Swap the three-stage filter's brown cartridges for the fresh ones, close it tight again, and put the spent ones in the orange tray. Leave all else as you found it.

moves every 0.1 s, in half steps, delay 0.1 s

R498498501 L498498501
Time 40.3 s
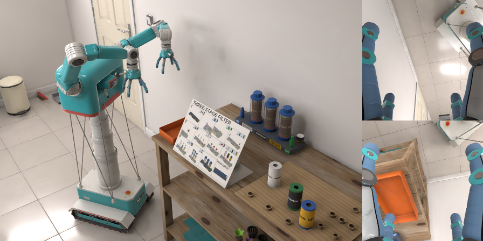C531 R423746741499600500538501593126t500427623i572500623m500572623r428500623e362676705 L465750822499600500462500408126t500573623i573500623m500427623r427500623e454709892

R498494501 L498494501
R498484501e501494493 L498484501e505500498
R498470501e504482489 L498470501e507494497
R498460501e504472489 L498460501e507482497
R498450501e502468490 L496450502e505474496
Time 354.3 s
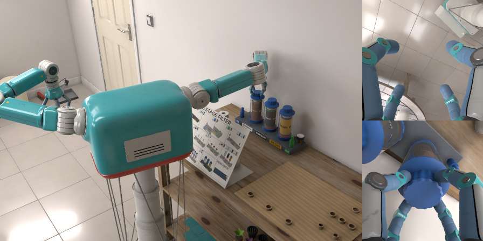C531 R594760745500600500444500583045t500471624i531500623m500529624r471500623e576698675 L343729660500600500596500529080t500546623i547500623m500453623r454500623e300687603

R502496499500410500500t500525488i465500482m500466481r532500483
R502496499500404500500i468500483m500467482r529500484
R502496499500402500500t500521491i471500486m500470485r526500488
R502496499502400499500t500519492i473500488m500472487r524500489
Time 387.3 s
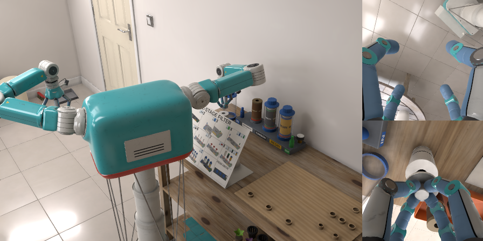C531 R546774738500600500403500477011t500487622i512500622m500511622r487500622e576700675 L343729660500600500596500529080t500546623i547500623m500453623r454500623e300687603

R497538500
R500528500
R502522499
R502518499
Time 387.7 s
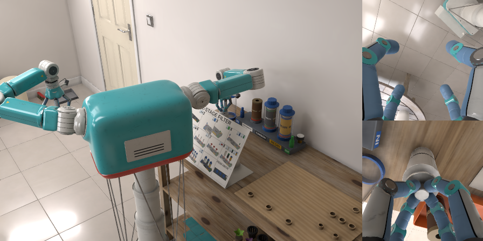C531 R545782738500600500403500477011t500487622i512500622m500511622r487500622e576706676 L343729660500600500596500529080t500546623i547500623m500453623r454500623e300687603

R499510498
R499502498
hold
hold
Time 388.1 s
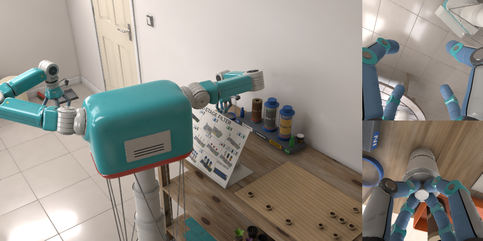C531 R545784738500600501403500477011t500487622i512500622m500511622r487500622e576707676 L343729660500600500596500529080t500546623i547500623m500453623r454500623e300687603

Rt500514492i479500487m500479487r522500487
Rt500499500i499500500m500499500r501500500
Rt500499500i501500500m500501500r499500500
Rt500498500i502500500m500502500r498500500
Rt500497499i503500499m500503499r497500499
R502498499t500495500i507500500m500507500r494500500
R502478499t500493501i508500501m500509501r493500501
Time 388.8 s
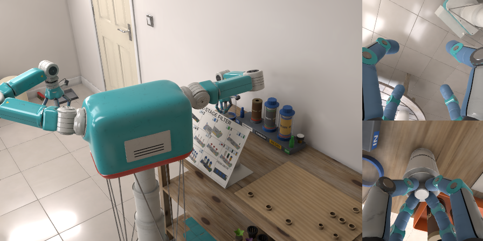C531 R545784738500600501403500477018t500483622i515500622m500514622r484500622e576707676 L343729660500600500596500529080t500546623i547500623m500453623r454500623e300687603

R506454498t500493501i508500501m500509501r492500501
R528438501500502500500t500488501i513500501m500513501r487500501
R556436505500504500500t500482500i519500500m500519500r481500500
R580442509500506500500t500484500i518500500m500517500r483500500
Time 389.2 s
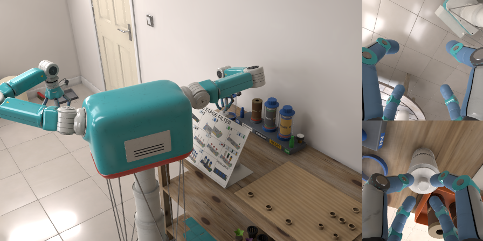C531 R550774739500600500402500478042t500471623i527500623m500527623r473500623e576697674 L343729660500600500596500529080t500546623i547500623m500453623r454500623e300687603

R597452512500506500500i512500500m500512500
R604464514500506500500
R605470513500506500500
R607478512
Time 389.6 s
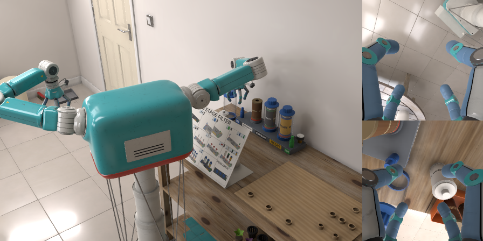C531 R571765742500600500402500483069t500458623i541500623m500541623r459500623e576690672 L343729660500600500596499529080t500546623i547500623m500453623r454500623e300687603

R604482511499504498500r499500500
R587490509499506498500
R563494507500506500500
R534496505
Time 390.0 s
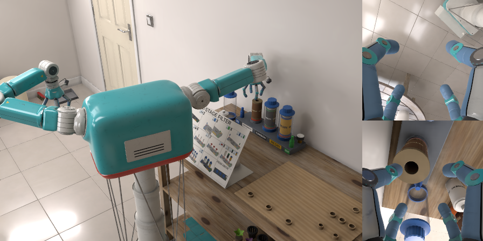C531 R591762744500600500401500486070t500458623i541500623m500541623r459500623e576697675 L343729660500600500596500529080t500546623i547500623m500453623r454500623e300687603

R510498500
hold
hold
R500520500
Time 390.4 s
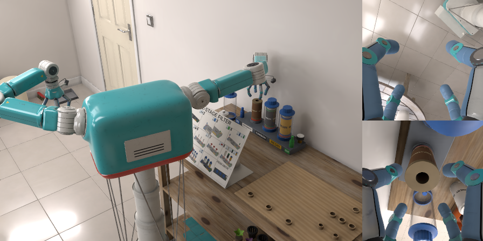C531 R594762744500600500401500487070t500458623i541500623m500541623r459500623e576698675 L343729660500600500596500529080t500546623i547500623m500453623r454500623e300687603

R500544500
R500550500
R500542497t500504500i496500500m500496500r504500500
R500530497t500511500i489500500m500489500r511500500
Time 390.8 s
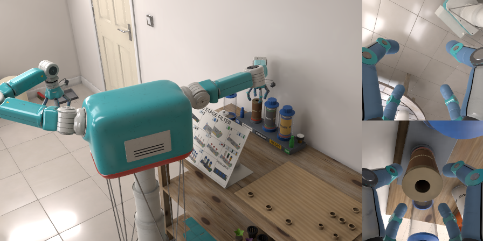C531 R594771745500600500401500487070t500458623i541500623m500541623r459500623e576703676 L343729660500600500596500529080t500546623i547500623m500453623r454500623e300687603

R500518497t500509499i486500498m500486498r514500498
R500508500t500502500i498500500m500498500r502500500
Rt500504499i495500499m500494499r505500499
Rt500519494i475500491m500475491r525500491
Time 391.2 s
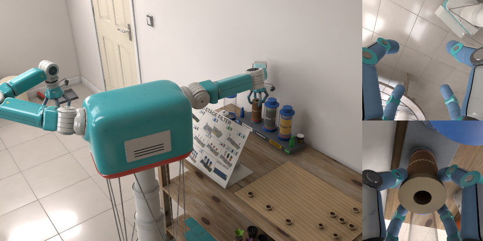C531 R594775744500600500401500487056t500465623i534500623m500534623r466500623e576705676 L343729660500600500596499529080t500546623i547500623m500453623r454500623e300687603

Rt500531486i459500478m500459478r541500478
Rt500534482i455500470m500455470r545500471
Rt500531484i458500474m500458474r542500475
R502496499t500527487i462500479m500462479r537500479
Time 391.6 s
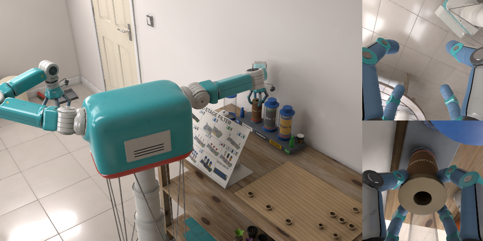C531 R594775744500600500401500487050t500468622i532500622m500532622r468500622e576705676 L343729660500600500596500529080t500546623i547500623m500453623r454500623e300687603

R502480499t500525489i464500482m500464482r535500482
R500458500i466500483m500465483r534500483
R499430498t500524490m500466483e502464493
R495414496500498500500i467500484r533500484e502458493
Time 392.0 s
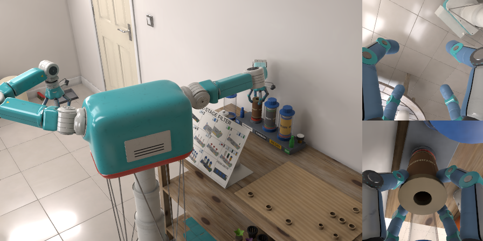C531 R594769744500600500401500487050t500468622i532500622m500532623r468500622e576700675 L343729660500600500596500529080t500546623i547500623m500453623r454500623e300687603

R473424501500488500500t500523490m500467484
R445444504500478500500
R422462504500474500500t500523491i468500485r532500485
R405472504500474500500
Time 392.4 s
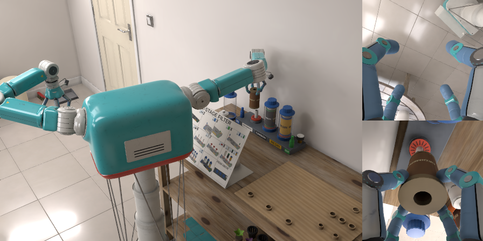C531 R586755745500600500403500476050t500468622i532500622m500532623r468500622e576691674 L343729660500600500596500529080t500546623i547500623m500453623r454500623e300687603

R400480504500474500500
R400486504500474500500
R398492502500474500500
R398494502498474501500t500522491m500468485
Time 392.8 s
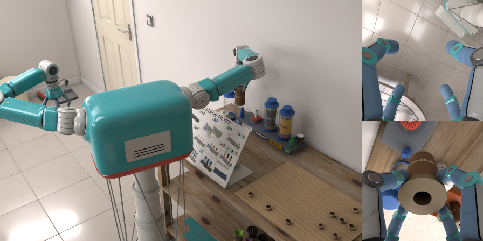C531 R564752746501600500410501457050t500468622i532500622m500532623r468500622e575691675 L343729660500600500596500529080t500546623i547500623m500453623r454500623e300687603

R399494499500474503500
R398496498501474502500
R396498496500474500500
R397498493500476500500
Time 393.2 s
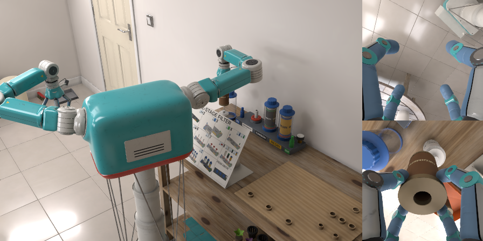C531 R541751746501600500420501440050t500468622i532500622m500532623r468500622e572699682 L343729660500600500596500529080t500546623i547500623m500453623r454500623e300687603

R396500489500476503500
R398500485500474503500
R398500482500474500500
R400500478500474500500
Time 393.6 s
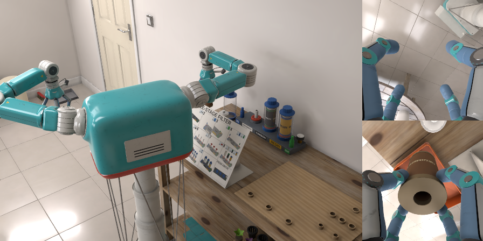C531 R518752744500600500433500426050t500468622i532500622m500532623r468500622e565708691 L343729660500600500596500529080t500546623i547500623m500453623r454500623e300687603

R401500472500474500500
R404500470500474500500e454516542
R408502465498474501500e453508541
R411506462500474503500e455502537
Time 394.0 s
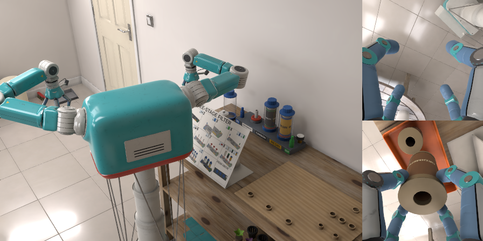C531 R497752738501600500449500414050t500468622i532500622m500532623r468500622e555712701 L343728660500600500596500529080t500546623i547500623m500453623r454500623e300687603

R416518459501474502500e457508533
R423532458500476500500
R438556464500476500500
R455574474500474500500
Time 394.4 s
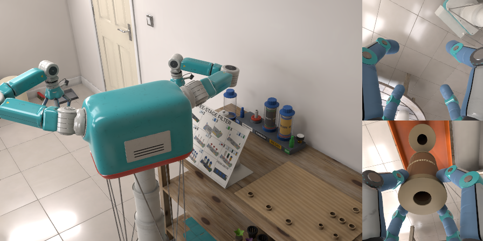C531 R479759729500600500466500406050t500468622i532500622m500532623r468500622e546717707 L343729660500600500596500529080t500546623i547500623m500453623r454500623e300687603

R476574485498472501500
R492560493500474503500
R500534497501484502500
hold
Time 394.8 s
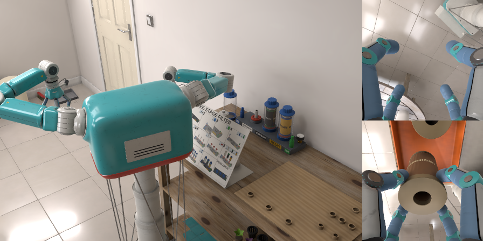C531 R474774726500600500485500401050t500468622i532500622m500532623r468500622e544724706 L343729660500600500596500529080t500546623i547500623m500453623r454500623e300687603

hold
hold
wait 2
Re499478506
Re503454510
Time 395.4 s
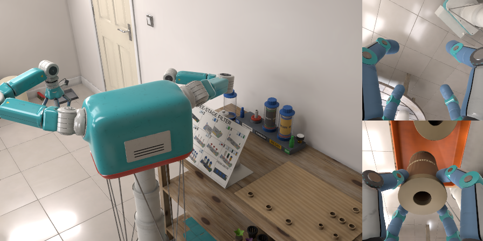C531 R474774726500600500486500401050t500468622i532500622m500532623r468500622e544722707 L343729660500600500596500529080t500546623i547500623m500453623r454500623e300687603

Re501448512
Re500450510
Re497450510
Re496454508
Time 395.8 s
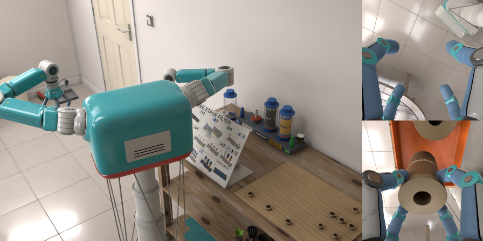C531 R474774726500600500486500401050t500468622i532500622m500532623r468500622e544711709 L343729660500600500596500529080t500546623i547500623m500453623r454500623e300687603

Re495460506
R500496500
hold
hold
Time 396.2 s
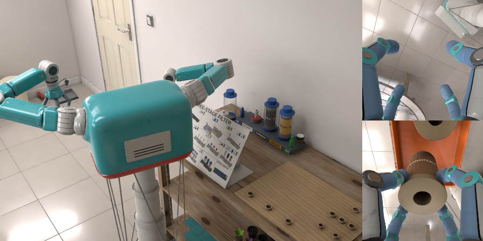C531 R474774727500600500486500401050t500468622i532500622m500532623r468500622e543706710 L343729660500600500596500529080t500546623i547500623m500453623r454500623e300687603

R500500497
R500514497
R502532496502500499500
R503548498
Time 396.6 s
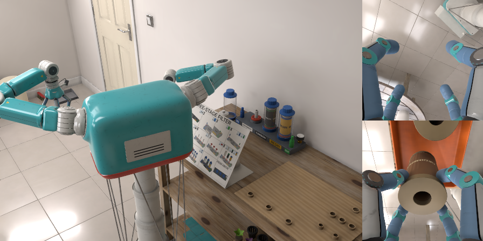C531 R474778726500600500486500401050t500468622i532500622m500532623r468500622e543708710 L343729660500600500596500529080t500546623i547500623m500453623r454500623e300687603

R502554499
R502548499
R500534500500500500500t500517494i475500490m500475490r525500490
R502518499t500506499i491500498m500491498r509500498
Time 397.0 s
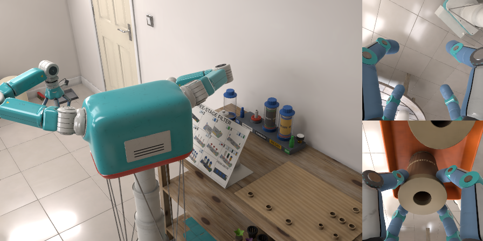C531 R474789726500600500486500401051t500468622i532500622m500532623r468500622e542714710 L343729660500600500596500529080t500546623i547500623m500453623r454500623e300687603

R500502497500498500500t500499500i501500500m500501500r499500500
Rt500498500i502500500m500502500r498500500
Rt500497500i502500500m500503500r497500500
Rt500497500i503500500m500504500r496500500
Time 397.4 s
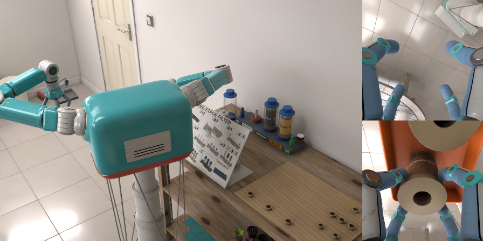C531 R474789726500600500487500401056t500465623i535500623m500535623r465500623e541714710 L343729660500600500596500529080t500546623i547500623m500453623r454500623e300687603

Rt500494500i506500500m500506500r494500500
Rt500496500
Rt500497500
R500496500t500498500i503500500m500503500r497500500
